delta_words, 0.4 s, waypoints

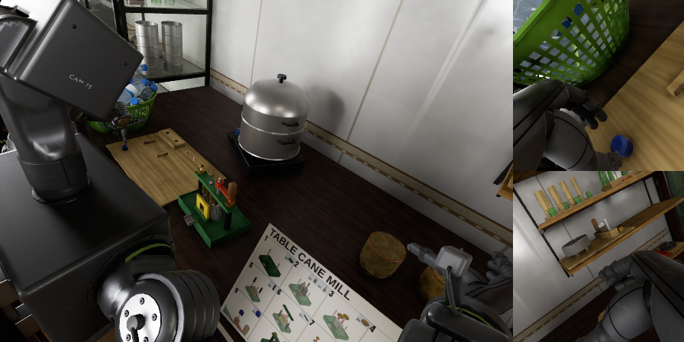R 294 256 215, 18 33 93, 98 -10 -15, 81, tips 13 -10 103, 18 89 104, 3 90 105, -11 90 102, -24 88 86. L -495 691 1051, 1 100 1, 54 0 -84, 36, tips 13 -15 104, 20 -63 105, 5 -63 105, -8 -34 55, -18 -33 50. Base. Camera 752, 8 59 80, 99 -14 0

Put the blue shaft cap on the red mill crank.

R right 0 tipaway 0t500500500 L left 1 down 3 tipaway 0t500500500r500500499l500500500 B500500500
